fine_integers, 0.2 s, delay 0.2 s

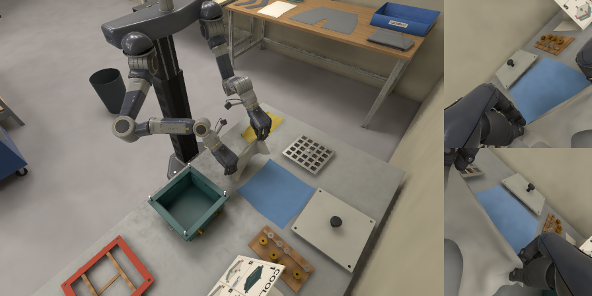R 567 -203 76, 6 0 -100, 99 10 6, 0, tips 15 42 126, 24 52 126, 4 52 127, -12 47 122, -27 49 109. L 587 -35 153, 14 -3 -99, -97 22 -14, 0, tips 9 -41 124, 18 -50 125, 4 -55 127, -12 -47 122, -28 -49 109. Base. Camera 976 -631 916, -47 44 -76, 73 68 -5
56716,-20310,7554,20777,23006,626,0,1467,4188,12578,2381,5162,12611,412,5177,12682,-1249,4715,12165,-2744,4887,10934,58689,-3534,15261,-19014,23821,-1658,0,874,-4098,12434,1766,-5018,12527,415,-5465,12695,-1228,-4746,12196,-2771,-4873,10948,0,0,0

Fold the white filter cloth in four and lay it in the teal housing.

57796,-21975,11141,20060,23379,1130,0,1708,6909,11516,1936,3628,12023,469,4190,12217,-1248,4786,12164,-2708,4932,10924,58672,-3490,15286,-19017,23813,-1646,0,1755,-6508,11404,1932,-3645,11939,485,-4432,12223,-1226,-4729,12189,-2762,-4870,10948,-14,-18,-2
